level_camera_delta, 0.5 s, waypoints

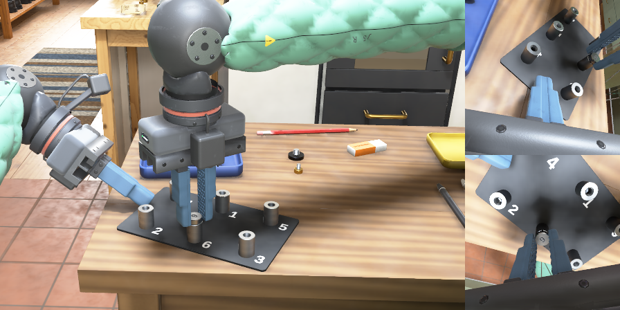R -40 365 605, 0 100 0, 86 0 51, 17. L -112 388 679, 80 58 -15, 2 -28 -96, 0. Camera 1227, 1 43 90, 100 -1 0

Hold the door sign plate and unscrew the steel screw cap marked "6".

R499500500500398500515 L500504499501501501500
